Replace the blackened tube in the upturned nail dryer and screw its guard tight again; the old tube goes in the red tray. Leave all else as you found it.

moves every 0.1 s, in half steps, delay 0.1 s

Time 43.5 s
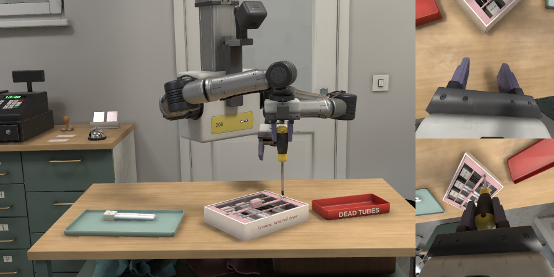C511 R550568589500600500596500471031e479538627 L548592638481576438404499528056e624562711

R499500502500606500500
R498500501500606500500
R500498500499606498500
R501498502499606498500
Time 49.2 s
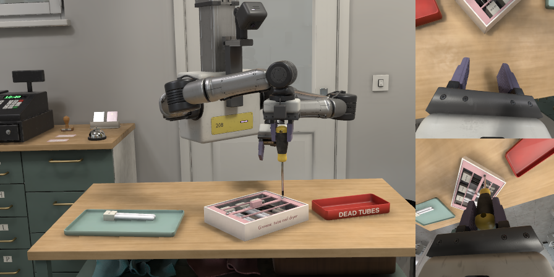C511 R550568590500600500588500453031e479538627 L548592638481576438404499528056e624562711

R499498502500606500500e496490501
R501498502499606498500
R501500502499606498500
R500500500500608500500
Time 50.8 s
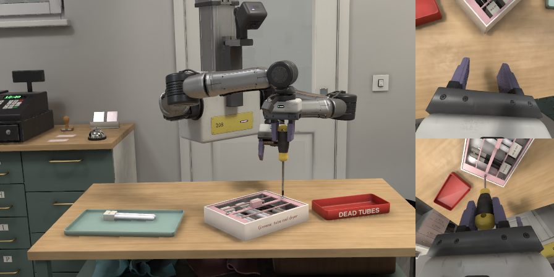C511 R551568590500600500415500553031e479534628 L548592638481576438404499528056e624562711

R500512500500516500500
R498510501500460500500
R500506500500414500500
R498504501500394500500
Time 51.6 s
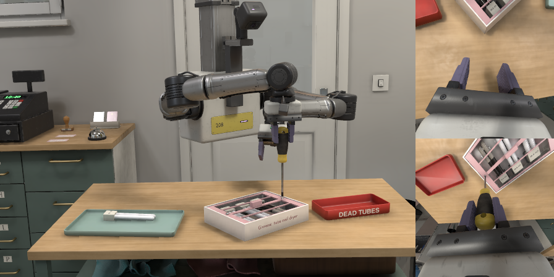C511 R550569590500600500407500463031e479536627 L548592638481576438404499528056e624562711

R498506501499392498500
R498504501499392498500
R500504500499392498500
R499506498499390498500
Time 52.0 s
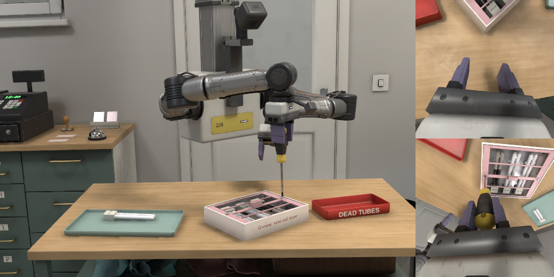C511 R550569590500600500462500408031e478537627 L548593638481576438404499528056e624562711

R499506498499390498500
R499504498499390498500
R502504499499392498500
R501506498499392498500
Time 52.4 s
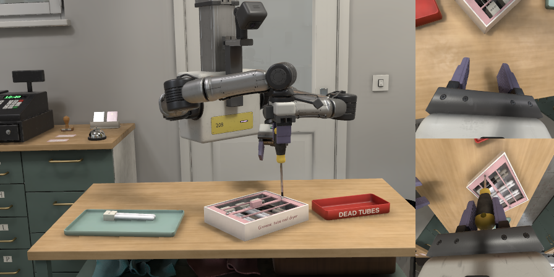C511 R549569590500600500531500405031e478538627 L548592638481576438404499528056e624562711

R501506498499390498500
R502504499499390498500
R502504499499392498500
R504506499500390500500
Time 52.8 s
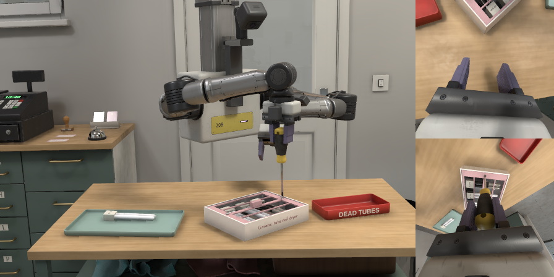C511 R550569590500600500594500465031e479539627 L548592638481576438404499528056e624562711

R504506499500390500500e504502499
R502504499500390500500
R502504499501390498500
R502506499501392498500
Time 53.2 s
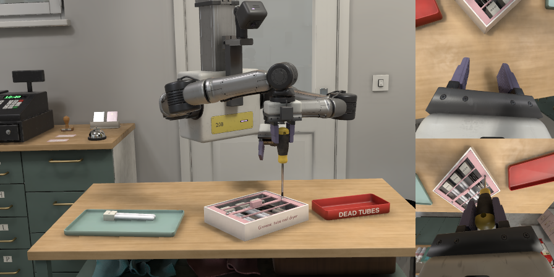C511 R550569589499600500594501535031e479540627 L548592638481576438404499528056e624562711

R502506501500400500500
R502506501500436500500
R501506502500474500500
hold
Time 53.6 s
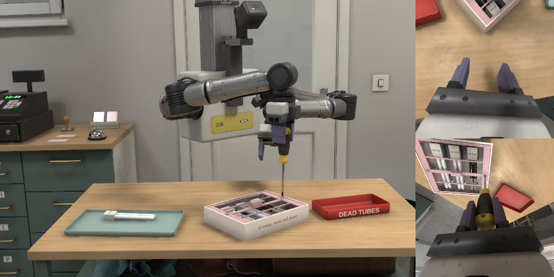C511 R550569589500600500560500580031e480540627 L548592638481576438404499528056e624562711

hold
R500498500
R500492500500506500500
R500490500500544500500
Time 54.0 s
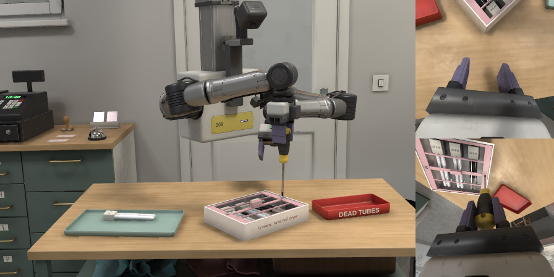C511 R550568589500600500564500577031e480540627 L548593638481576438404499528056e624562711

R500494500500584500500
R498498501500604500500
R498500501500606500500e496494501
R498500501500606500500
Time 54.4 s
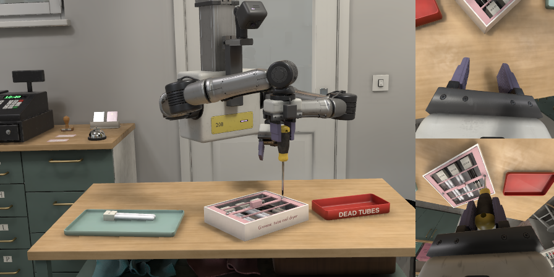C511 R550568589500600500598500522031e480539627 L548592638481576438404499528056e624562711

R498498501499608498500
R498500501499608498500
R499500502500606500500
R501500502500606500500e499488502
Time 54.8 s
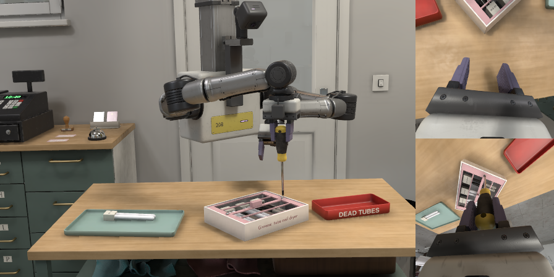C511 R550568590500600500583500444031e479538627 L548592638481576438404499528056e624562711

R501498502500608500500
R501498502500606500500
R501498502500606500500
R502500501500606500500
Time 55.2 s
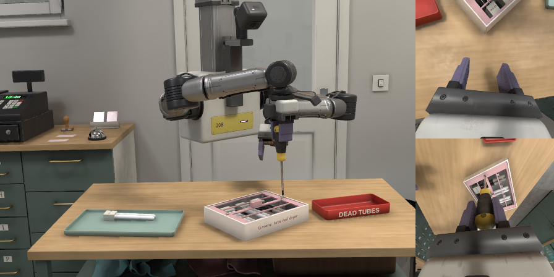C511 R550568590500600500517500402031e478537627 L548592638481576438404499528056e624562711

R502500501500606500500
R502500499500608500500
R502500499500608500500
R502500499500606500500
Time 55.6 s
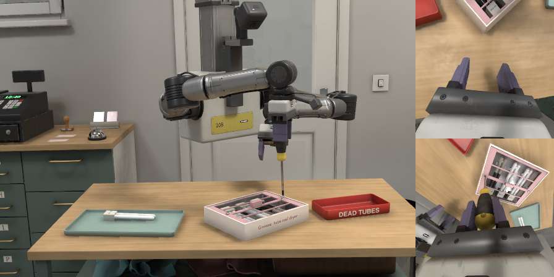C511 R550568590500600500441500420031e479536627 L548592638481576438404499528056e624562711

R500500500500606500500
R500500500500606500500
R502500499500608500500
R502498499500608500500e503488503
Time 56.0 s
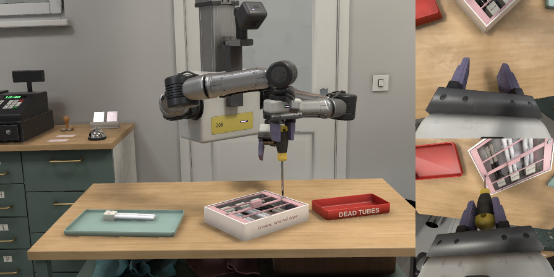C511 R550568590500600500401500487031e479535628 L548592638481576438404499528056e624562711

R502498499500606500500
R501498498500606500500
R499502498500600500500
R500508500500562500500
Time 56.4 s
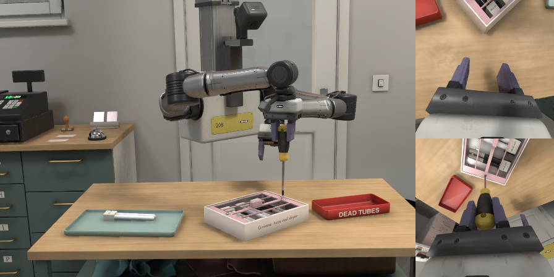C511 R551568590500600500420500561031e479533628 L548592638481576438404499528056e624562711

R500512500500516500500
R500510500500462500500
R500506500500418500500
R498506501500398500500
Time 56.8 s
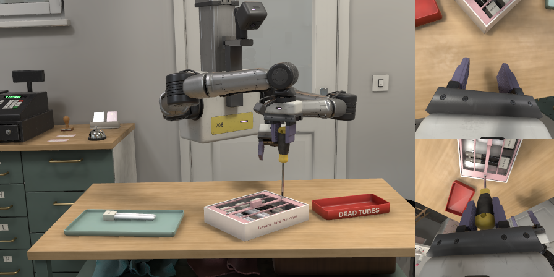C511 R551569590500600500410499543031e479534628 L548592638481576438404499528056e624562711

R498506501499396498500
R498506501499396498500
R498506501499396498500
R500506500499396498500e496502499
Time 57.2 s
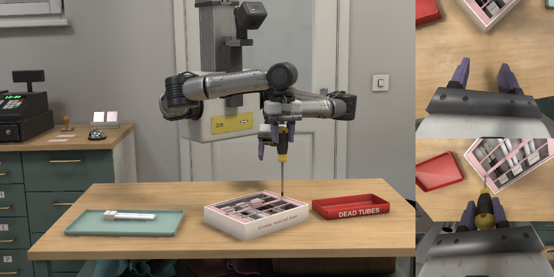C511 R550569590500600501405500468031e479536627 L548592638481576438404499528056e624562711

R500506500498396501500
R500506500498396499500
R498506501499396498500
R499506498499394498500
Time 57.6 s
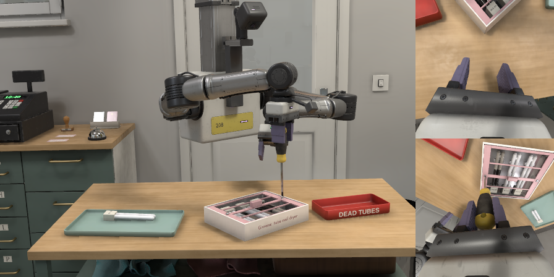C511 R550569590500600500455500411031e478536627 L548593638481576438404499528056e624562711

R499506498499396498500
R499506498499396498500
R500506500499394498500
R502506499499396498500
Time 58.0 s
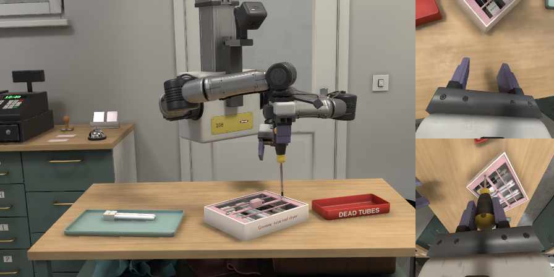C511 R549569590500600500539500408031e478538627 L548592638481576438404499528056e624562711

R501506498499396498500
R501506498500396500500
R502506499500394500500
R502506499500394500500
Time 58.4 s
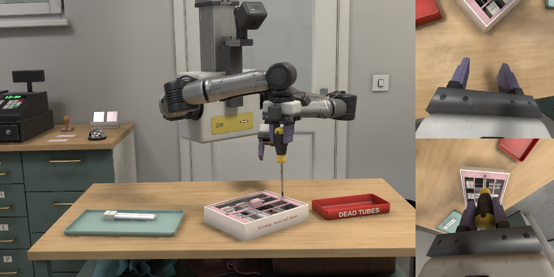C511 R550569590499600500592500461031e479539627 L548592638481576438404499528056e624562711

R502506499500396500500e500500500
R502506499502396499500
R502504499502396499500
R502504499500394500500
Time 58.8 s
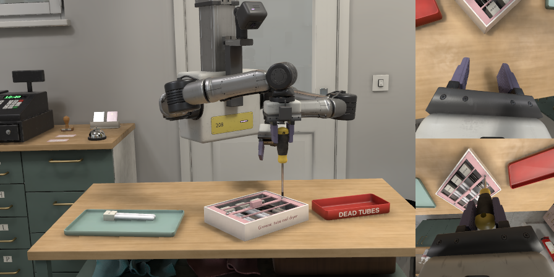C511 R550569589500600500593500536031e479539627 L548592638481576438404499528056e624562711

R502504501500402500500
R502504501500438500500
R500504500500476500500
R500504500
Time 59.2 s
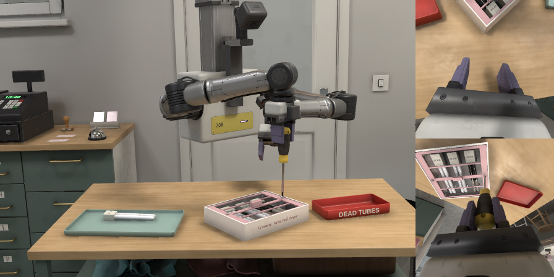C511 R550569589500600500574500568031e480540627 L548592638481576438404499528056e624562711

hold
R500502500500500500500
R500490500500508500500
R498478501500516500500
R487478491499516498500
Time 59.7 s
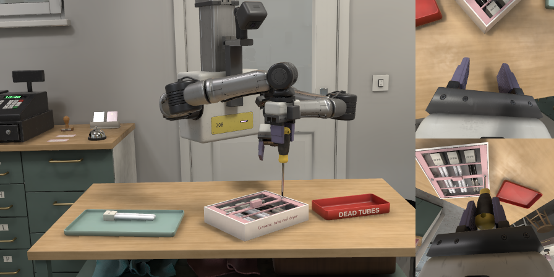C511 R550567589500600500577500563031e480539627 L548593638481576438404499528056e624562711

R473486479499516498500
R450488465500524500500
R434484453500530500500
R423484443500534500500
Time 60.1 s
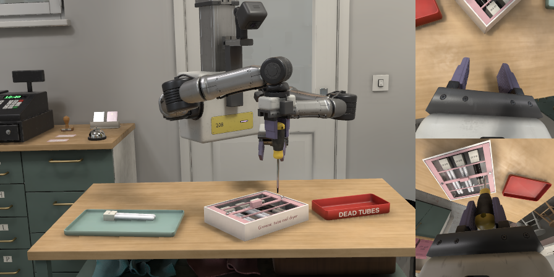C511 R540564582500600500587500549031e474538627 L548592638481576438404499528056e624562711

R419488443500536500500
R419496443500538500500
R419502443500536500500
R421508444501536502500
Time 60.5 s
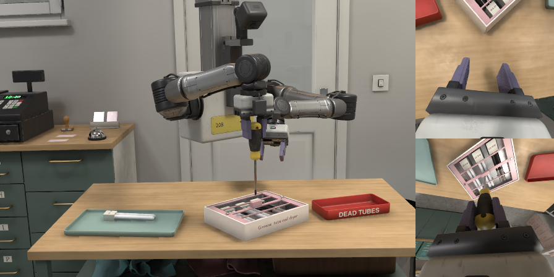C511 R522562570501600500597499523031e467537626 L548592638481576438404499528056e624562711

R426510447499534502500
R444510460498524501500
R463506473500522500500
R482504489500552500500
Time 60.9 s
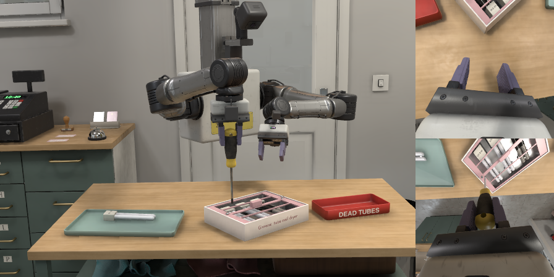C511 R510564561500600500600500504031e465538626 L548592638481576438404499528056e624562711

R495502497500588500500
R500500500500604500500
R501500502500606500500
R501502504500606500500e492494502
